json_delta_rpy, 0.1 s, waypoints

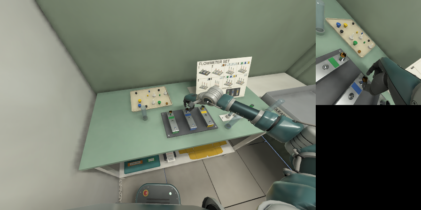R 566 -189 931, 0 0 -100, 89 46 0, 13, tips 15 27 125, 15 66 126, 7 44 70, -10 41 62, -22 39 56. Base. Camera 130 -3 1477, 64 1 -77, 2 -100 0

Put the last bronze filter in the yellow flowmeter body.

{"arm": {"position": {"x": 0.1, "y": 0.3, "z": 0.8}, "rotation": {"roll": 0.0, "pitch": -0.2, "yaw": -0.3}, "thumb": {"thumb_x": -0.4, "thumb_y": 0.2, "thumb_z": 0.0}, "index": {"index_x": 0.3, "index_y": -0.3, "index_z": -0.1}, "middle": {"middle_x": -0.4, "middle_y": -0.4, "middle_z": 1.7}, "ring": {"ring_x": 0.0, "ring_y": -1.4, "ring_z": 2.7}, "little": {"little_x": 1.0, "little_y": 0.0, "little_z": 2.0}}}
